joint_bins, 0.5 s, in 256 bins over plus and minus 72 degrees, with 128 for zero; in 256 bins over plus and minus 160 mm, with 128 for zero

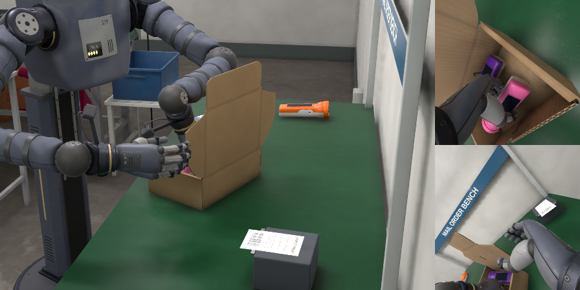R joints 33 57 -39 87 148 -37 0, 589 -222 966, -2 100 -9, 100 1 -3, 48, tips 15 15 124, 21 78 125, 4 78 125, -13 79 121, -28 81 109. L joints 67 4 -87 83 51 -103 64, 464 -10 790, -41 39 -82, -89 1 45, 39, tips 15 -18 124, 22 -71 125, 5 -73 126, -13 -77 121, -27 -68 109. Torso joints 648. Base. Camera 1456 -1183 1478, -57 73 -37, 79 61 -1

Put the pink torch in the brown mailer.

128 128 128 128 128 128 128 127 128 128 128 128 128 128 128 128 128 128 128 128 128 128 128 128 128 128 128 128 128 128 160 128 133 128 128 116 128 128 119 127 128 125 128 128 118 128 128 128 128 128
